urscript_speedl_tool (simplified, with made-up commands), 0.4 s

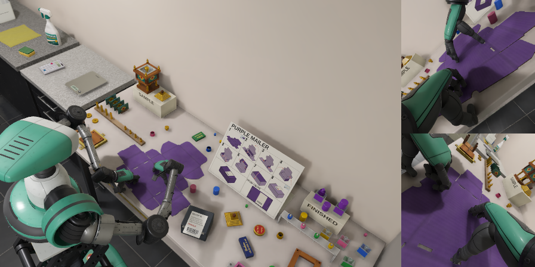R -128 1402 1069, 0 100 4, -62 -4 78, 96, tips 15 -12 123, 21 106 124, 4 105 126, -13 107 122, -28 104 102. L -279 1419 1014, 8 99 6, -76 10 -65, 27, tips 16 -17 106, 16 -76 108, 6 -43 74, -10 -40 66, -22 -39 60. Base. Camera 2267, 4 71 71, 100 -5 0

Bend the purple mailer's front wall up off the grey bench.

right: speedl(in_tool([0.000, 0.000, 0.000, 0.00, 0.00, 0.00]), a=5)
right: rq_move(0)
right: set_thumb([0.000, 0.000, 0.000])
right: set_index([0.000, 0.000, 0.000])
right: set_middle([-0.001, 0.003, -0.002])
right: set_ring([0.000, 0.000, 0.000])
right: set_little([0.000, 0.000, 0.000])
left: speedl(in_tool([-0.001, -0.054, 0.005, 0.00, 0.00, 0.00]), a=5)
left: rq_move(180)
left: set_thumb([0.000, 0.000, 0.000])
left: set_index([0.000, 0.000, 0.000])
left: set_middle([0.000, 0.000, 0.000])
left: set_ring([0.000, 0.000, 0.000])
left: set_little([0.000, 0.000, 0.000])
set_base([0.000, 0.000, 0.000])
